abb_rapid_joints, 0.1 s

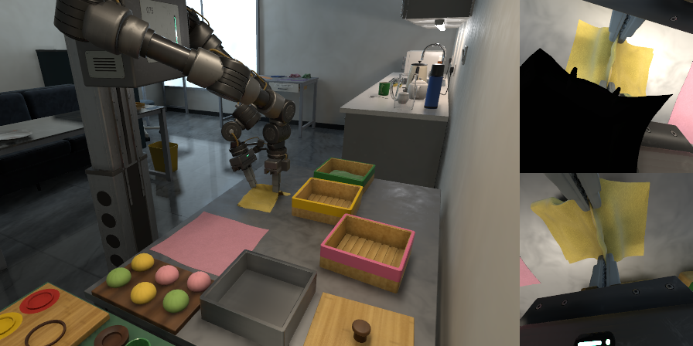R joints 65 -17 -113 45 -63 -7 -16, 480 62 51, 0 0 -100, 16 99 0, 3. L joints 45 18 -94 102 -64 -67 149, 390 77 53, 39 -6 -92, -16 -99 0, 3. Torso joints 901. Base. Camera 712 -993 548, -25 89 -38, 96 26 -1
T_ROB_R: MoveAbsJ [64.9,-17.1,-113.0,44.8,-62.6,-6.6,-15.7], vmax, fine, tool0;
T_ROB_R: g_MoveTo 3.0;
T_ROB_L: MoveAbsJ [45.4,17.7,-93.7,102.3,-64.4,-66.6,149.2], vmax, fine, tool0;
T_ROB_L: g_MoveTo 2.7;
Set_torso [900.8];
Set_base [0.0,0.0,0.0];

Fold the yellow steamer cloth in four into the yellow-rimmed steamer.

T_ROB_R: MoveAbsJ [65.5,-16.8,-112.5,45.9,-63.3,-6.8,-15.1], vmax, fine, tool0;
T_ROB_R: g_MoveTo 0.0;
T_ROB_L: MoveAbsJ [45.2,17.3,-92.2,102.9,-68.8,-66.8,152.2], vmax, fine, tool0;
T_ROB_L: g_MoveTo 3.3;
